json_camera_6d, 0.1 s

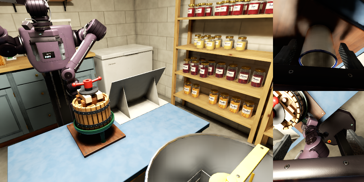R -400 -154 750, 5 91 41, -100 4 4, 110. L -295 160 976, 31 92 24, 51 -38 77, 83. Base. Camera 584, -5 -91 -41
{"right": {"position": [-0.400, -0.154, 0.750], "rotation": [-0.021, 0.414, -0.910, -0.998, 0.039, 0.041], "gripper": 0.110}, "left": {"position": [-0.295, 0.160, 0.976], "rotation": [-0.803, 0.121, 0.584, 0.507, -0.377, 0.775], "gripper": 0.083}, "base": [0.000, 0.000, 0.000]}

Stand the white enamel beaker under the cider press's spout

{"right": {"position": [-0.399, -0.154, 0.750], "rotation": [-0.021, 0.413, -0.910, -0.998, 0.038, 0.040], "gripper": 0.110}, "left": {"position": [-0.309, 0.153, 0.981], "rotation": [-0.803, 0.120, 0.584, 0.507, -0.377, 0.775], "gripper": 0.083}, "base": [0.000, 0.000, 0.000]}
